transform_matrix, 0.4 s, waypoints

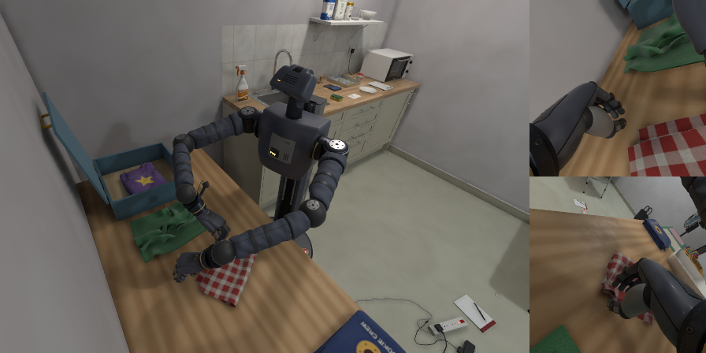R 519 -23 863, -1 5 -100, -24 97 5, 24, tips 15 27 125, 21 66 125, 4 66 125, -13 66 121, -28 68 109. L 701 13 863, 6 -13 -99, -43 89 -14, 6, tips 15 -36 124, 21 -57 125, 4 -57 126, -12 -58 121, -28 -60 109. Base. Camera 984 444 1690, -67 -40 -62, -57 82 9
right matrix: -0.971 -0.240 -0.014 0.519 -0.240 0.969 0.052 -0.023 0.001 0.054 -0.999 0.863; gripper: 0.024; thumb: 0.015 0.027 0.125; index: 0.021 0.066 0.125; middle: 0.004 0.066 0.125; ring: -0.013 0.066 0.121; little: -0.028 0.068 0.109
left matrix: -0.901 -0.430 0.060 0.701 -0.434 0.892 -0.127 0.013 0.001 -0.140 -0.990 0.863; gripper: 0.006; thumb: 0.015 -0.036 0.124; index: 0.021 -0.057 0.125; middle: 0.004 -0.057 0.126; ring: -0.012 -0.058 0.121; little: -0.028 -0.060 0.109
base: 0.000 0.000 0.000

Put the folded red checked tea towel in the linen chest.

right matrix: -0.970 -0.241 0.005 0.530 -0.241 0.970 -0.033 0.026 0.003 -0.033 -0.999 0.907; gripper: 0.041; thumb: 0.015 0.019 0.125; index: 0.021 0.074 0.125; middle: 0.004 0.074 0.125; ring: -0.013 0.076 0.121; little: -0.028 0.078 0.109
left matrix: -0.900 -0.436 0.023 0.669 -0.437 0.898 -0.052 0.086 0.002 -0.057 -0.998 0.907; gripper: 0.042; thumb: 0.015 -0.019 0.124; index: 0.021 -0.075 0.125; middle: 0.004 -0.075 0.126; ring: -0.012 -0.075 0.121; little: -0.028 -0.077 0.109
